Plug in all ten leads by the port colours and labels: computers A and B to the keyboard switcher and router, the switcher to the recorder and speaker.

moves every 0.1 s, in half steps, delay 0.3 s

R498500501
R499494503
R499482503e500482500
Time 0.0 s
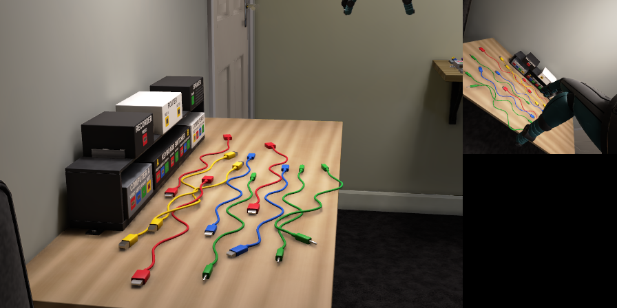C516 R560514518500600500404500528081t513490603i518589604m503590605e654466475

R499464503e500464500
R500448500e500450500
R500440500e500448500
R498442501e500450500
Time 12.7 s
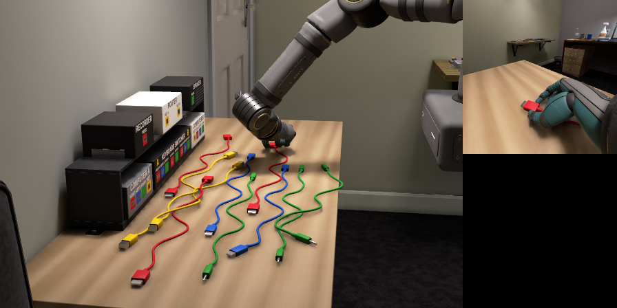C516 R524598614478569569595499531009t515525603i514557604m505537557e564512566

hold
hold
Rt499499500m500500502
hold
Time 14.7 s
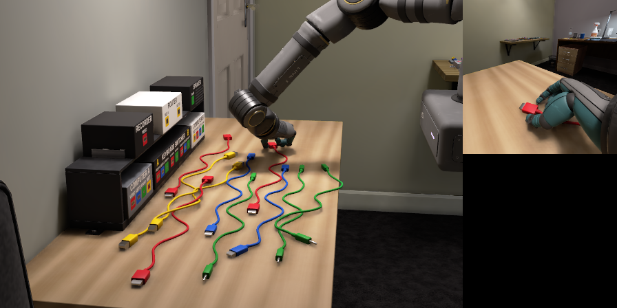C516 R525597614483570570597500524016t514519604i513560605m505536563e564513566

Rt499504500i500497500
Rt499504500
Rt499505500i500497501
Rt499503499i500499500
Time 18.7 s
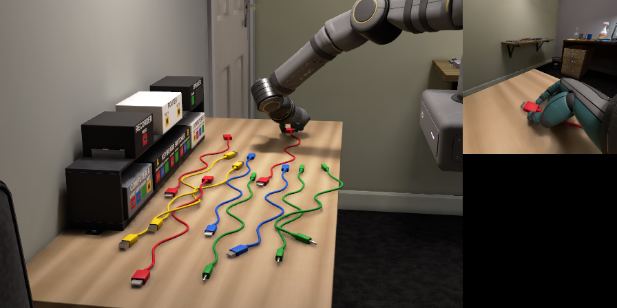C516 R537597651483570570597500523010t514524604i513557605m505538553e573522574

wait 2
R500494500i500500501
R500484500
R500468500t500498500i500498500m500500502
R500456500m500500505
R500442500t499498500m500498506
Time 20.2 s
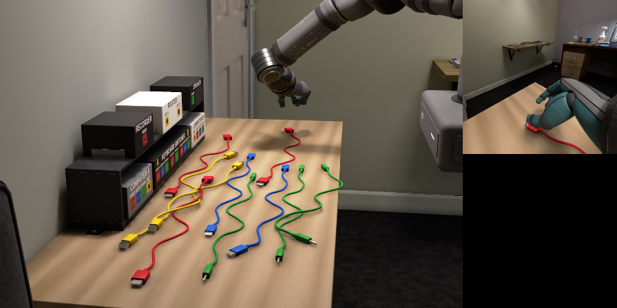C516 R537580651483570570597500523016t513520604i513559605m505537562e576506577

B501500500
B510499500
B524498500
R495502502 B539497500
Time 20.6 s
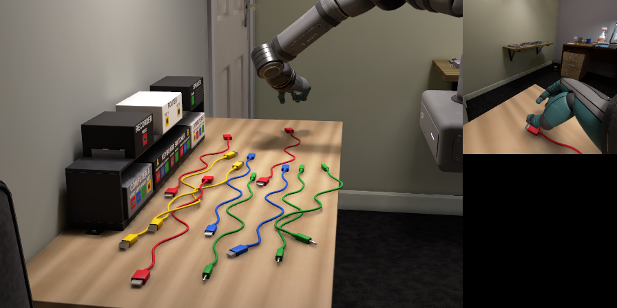C516 R537578651483570570597500523016t513520604i513559605m505537562e577505577

B545497500
B541497500
B527498500
hold
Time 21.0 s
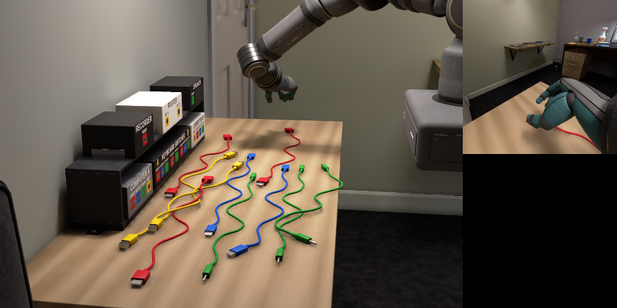C516 R527578654483570570597500523016t513520604i513559605m505537562e568505579

hold
hold
hold
hold
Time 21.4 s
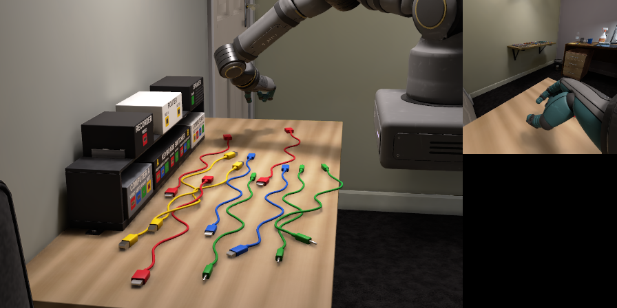C516 R516578657484570570597500523016t513520604i513559605m505537562e556505582

hold
hold
Rt500499500i500501500
Rt500494501i499507501
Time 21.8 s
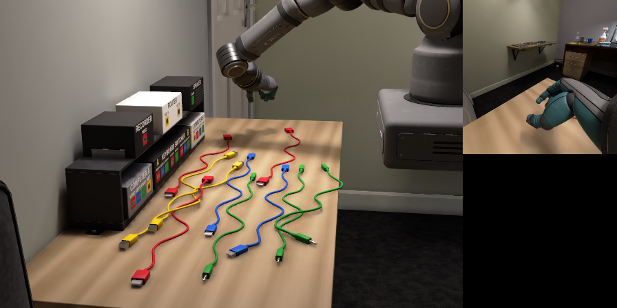C516 R518578656483570570597500523016t513520604i513559605m505537562e557505582

Rt500484502i499517502
Rt500476500i500524500
Rt500476498i501522497
hold
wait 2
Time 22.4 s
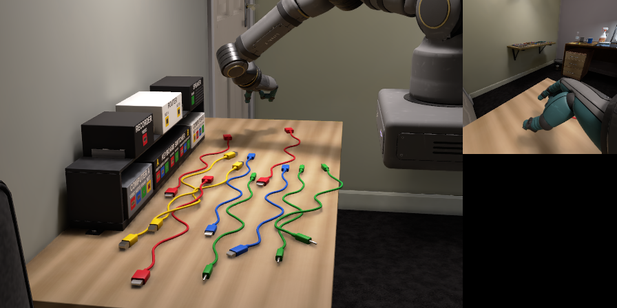C516 R518578656483570570597500523038t513506606i512576607m505537562e557505582

hold
hold
R501500488t500507501i499492501
R501500473500502500500t500510498i499486494
R504500446500506500500t500513492i500484489
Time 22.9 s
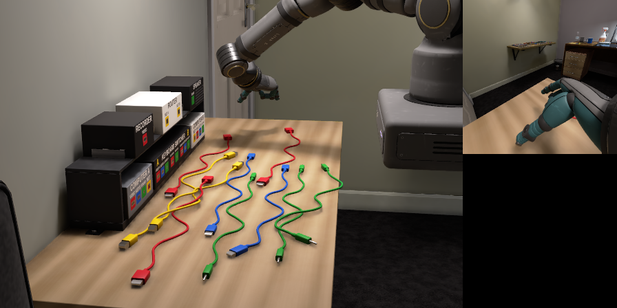C516 R518578656483570570597500523060t513490603i513589604m505537562e557505582

R504502421500508500500t500512487i501488487
R503502395500512500500t500511488i501490492
R501504381500512500500t501512493i501490497
R495504373500514500500t501510497i501491499
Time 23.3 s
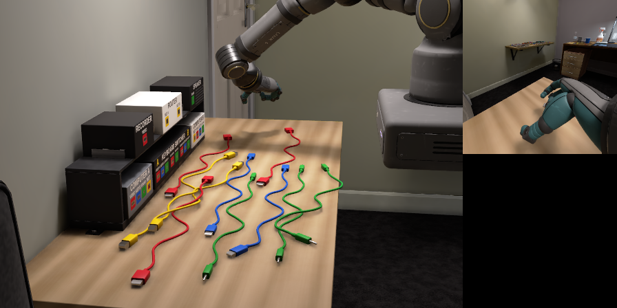C516 R518578650484570570598500522039t513503600i513572597m505537562e557503582

R488504372500514500500i500495500
R482504372499514498500i500497500
R477504372499514498500t500501500
R475506373500514500500e466512469
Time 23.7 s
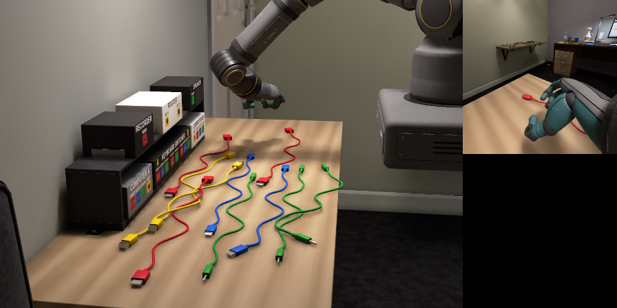C516 R518579632489569571599500515022t514514591i514562592m505537562e555497578

R475506373500516500500t500502500e466518469
R476506375500514500500t500501499i501497499
R479506380499514498500t500502500i500500499
R481514401500512500500i500501500
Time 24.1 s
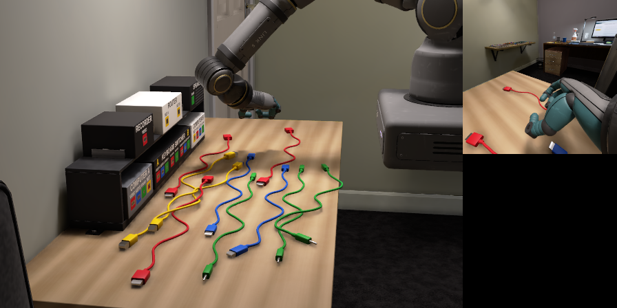C516 R514580605496569572600500506018t514518591i514559592m505537562e549496572

R486520425
R493522459498504501500
R498520481
hold
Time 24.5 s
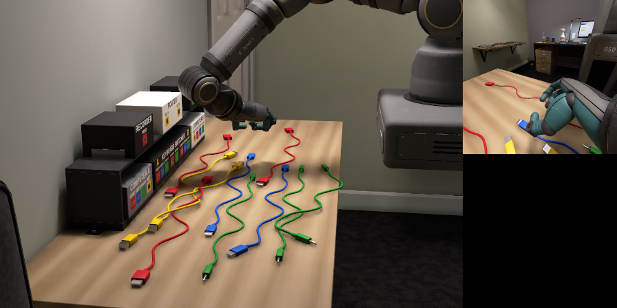C516 R511581585502569572600500498016t514520591i514559591m505537562e542500566

hold
hold
R500506509500502500500
R500514520501504502500
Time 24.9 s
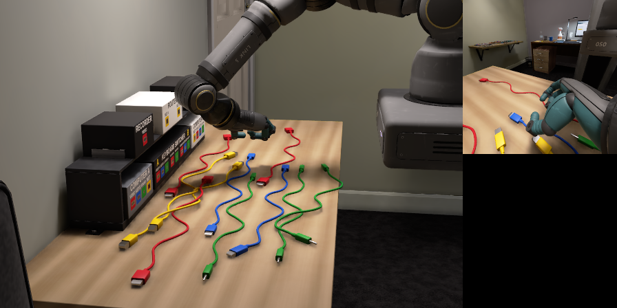C516 R510584581502570572600500497015t514520591i514559591m505537562e540504563

R499528538500506504500
R501536550501508508500
R500546557501508508500
R501548555501508508500
R499548538501506506500
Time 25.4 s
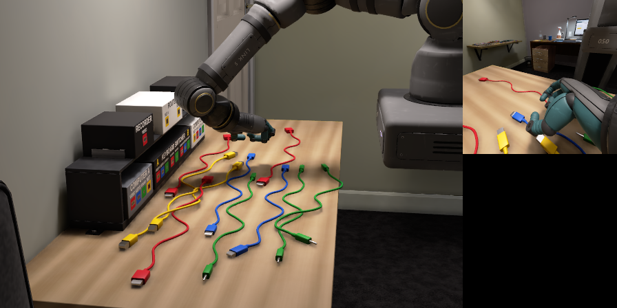C516 R510587584503569572600501495015t514520591i514559591m505537562e540506564

R500542520
R501530506
R501518502
R500508500
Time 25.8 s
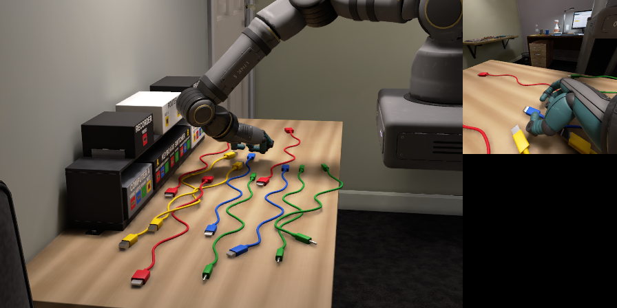C516 R510596593504569572599506489015t514520591i514559591m505537562e540512566

hold
hold
Rt501502500i500498501
Rt501505500i500495501
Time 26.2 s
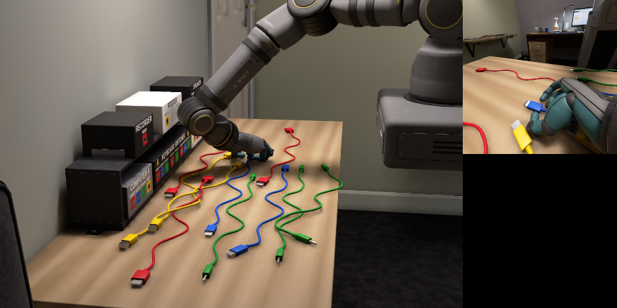C516 R510600594504569572599507489015t514520591i514559591m505537562e540516565

Ri500495500
Ri500495500
Ri501495500
Rt500501500i501495500
Rt500502500i501495500
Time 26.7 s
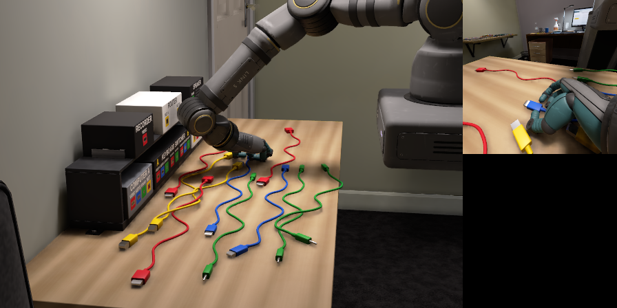C516 R510600594504569572599506489010t515523591i515556592m505537562e540516565

Rt499500500i499500500
Rt500502498i500497498m500500499
Rt500506496i501494496m500500497
Rt501509495i502491495
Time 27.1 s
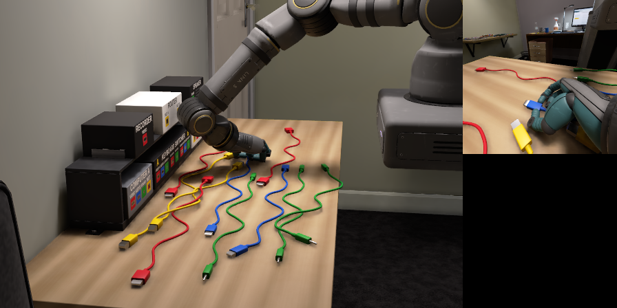C516 R510600594503569572599507489006t515525591i516551592m505537562e540516565

Rt501508497i502491496m500500497
Rt501506498i501493497m500500497
hold
Rt500504499i500494498m500500497
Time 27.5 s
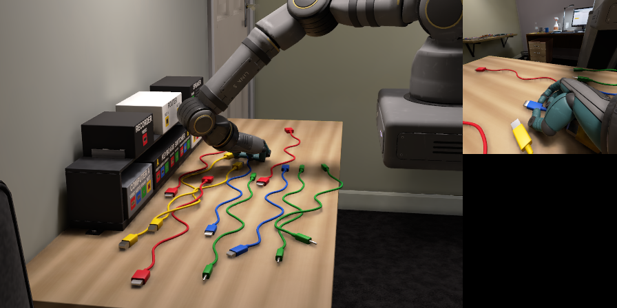C516 R510600594503569572599507489005t515526589i515551591m505537560e540516565

Rt500503499i500495498
Rm500500497
hold
Rm500500498
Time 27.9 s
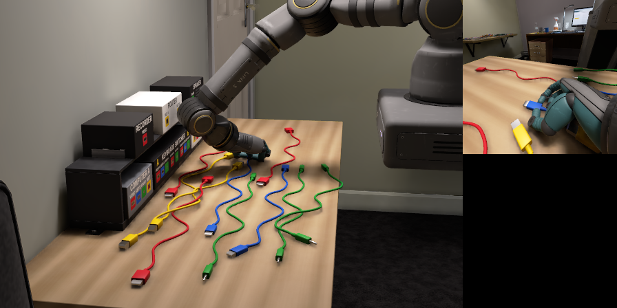C516 R510600594503569572599507489005t515526590i515550592m505537557e540516565

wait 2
Rt500502499i500498499
Rt500500501i500499500
Rt500499500i500501500m500500501
Rt500498500i500502500
Rt500497500i500503500
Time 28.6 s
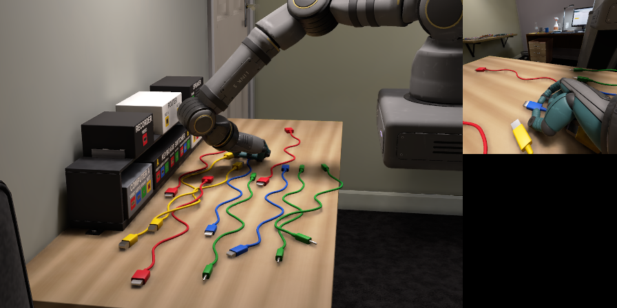C516 R510600594503569572599507489005t515526590i515550592m505537554e540516565

Rt500497500i500504500
Rt499494501i498509500m500500503
Rt499497500i498510500m500500505
Ri498509500m500500505
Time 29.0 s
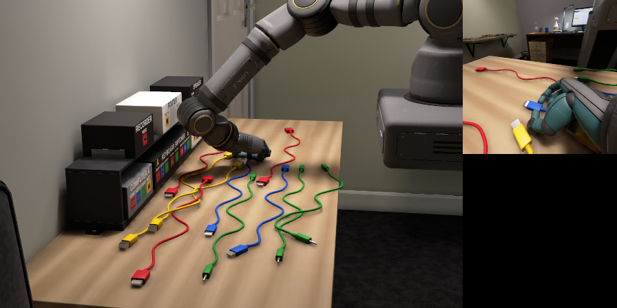C516 R510600594503569572599507489009t515523590i515552591m505537554e540516565

R501502502m500500505
R498502501
R496504502i499503501
hold
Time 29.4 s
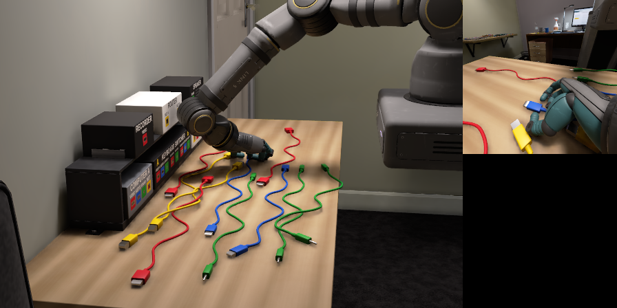C516 R510600594503569572599507489017t514519591i514560591m505537559e540516565

Ri499501502
hold
Rt501503500i500500501
Rt500504500i500496501
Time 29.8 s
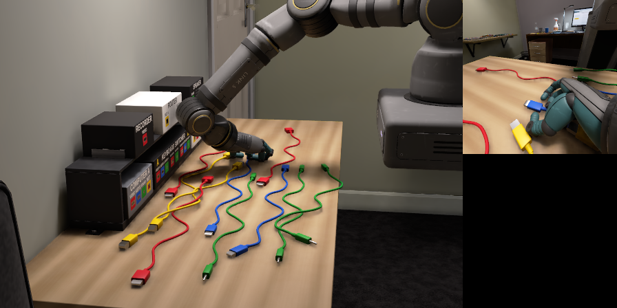C516 R510600594504569572599506489018t514519591i514562590m505537562e540516565

hold
Rt500502500i500495501
Ri500495500
Rt500501500i500495500
Rt500501500i500495500
R498504501t500502500i500496500
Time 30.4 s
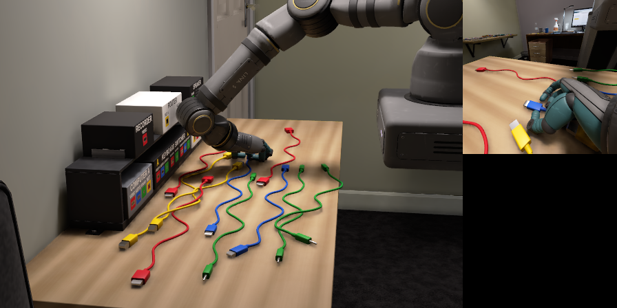C516 R510600594504569572599506489012t514523591i514559591m505537562e540516565

Rt500503500i500496501
Ri500496501
Rt500503500i500496501
Rt500500499i500498499
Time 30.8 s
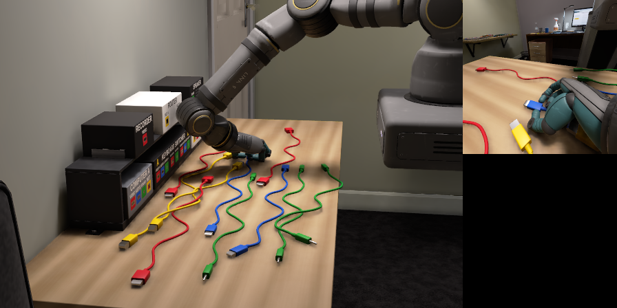C516 R510600594504569572599506489008t514524591i515553591m505537562e540516565

Rt501505497i501495497m500500499
Rt502509495i502491495m500500497
Rt502510496i502491496
Rt501509496m500500497
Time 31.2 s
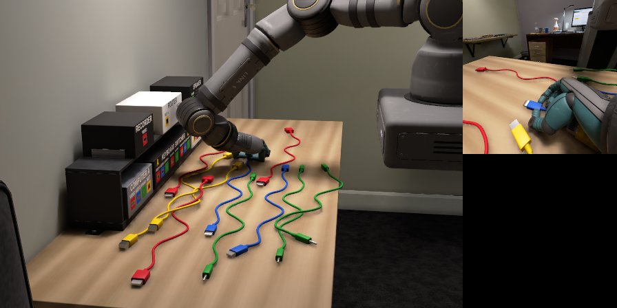C516 R510600594504569572599506489006t514526591i515551592m505537562e540516565

Ri501491496m500500497
Rt501510496
Ri501490495m500500497
hold
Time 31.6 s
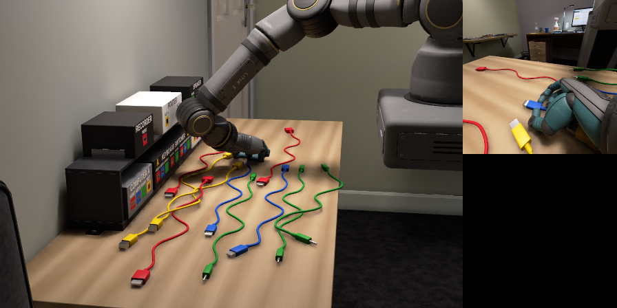C516 R510600594504569572599506489005t515526590i516551591m505537559e540517565

hold
Rm500500498
hold
hold
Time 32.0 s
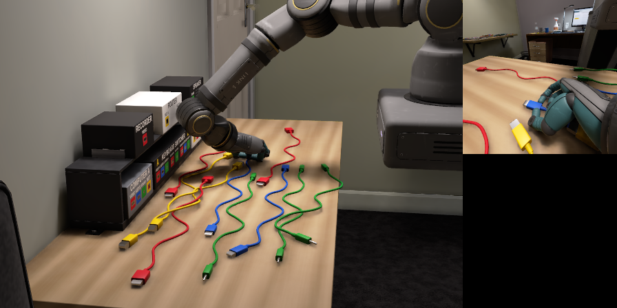C516 R510600594504569572599507489005t515526590i515551591m505537556e540516565

R500496500m500501498
R498486501
R499466503500496500500
R501450506498492496500t500507497i501493497
R499446513499480492500t500504498i501496498
R496454520500470485500
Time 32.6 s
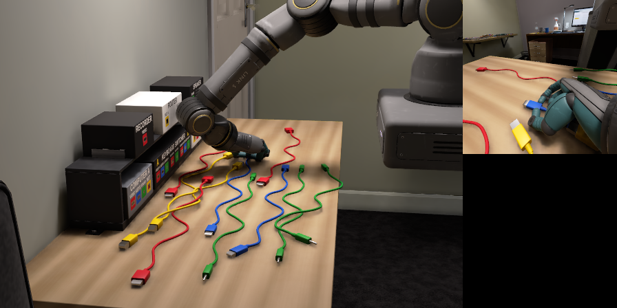C516 R510600594503569572599507489005t515526590i515551591m505538553e540516565

R496470524501460482500e507472506
R496484526503458481500
R497492528502458484500
R495496528502458486500
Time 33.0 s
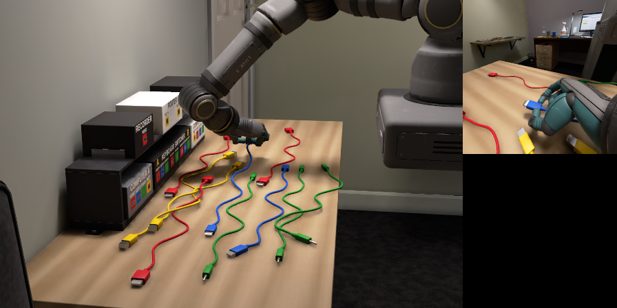C516 R509591596498570572600502500005t515526590i515551592m505538553e541508566

R495496528503456488500
R495498528504456489500
R497496528503456492500
R496498530502456495500
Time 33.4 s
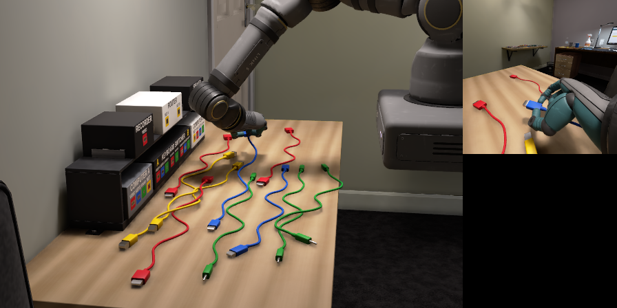C516 R508589600489570571597493523006t515526590i515551592m505538553e543504567

R496496530503454497500
R496498530501454497500
R495496528499454498500
R495496528498454501500e528470518
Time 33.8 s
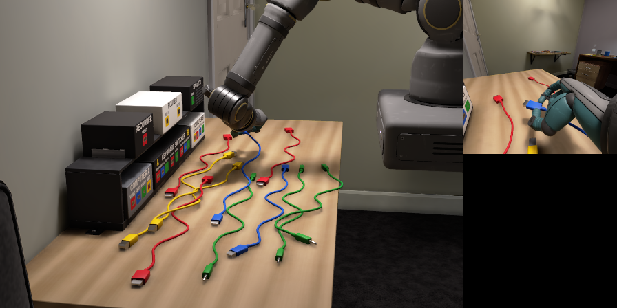C516 R507588606471569566584485552006t515526590i515551592m505538553e545499568

R496496530496454502500
R496498530495456502500
R494496531493456503500
R494496529491456504500i501495497
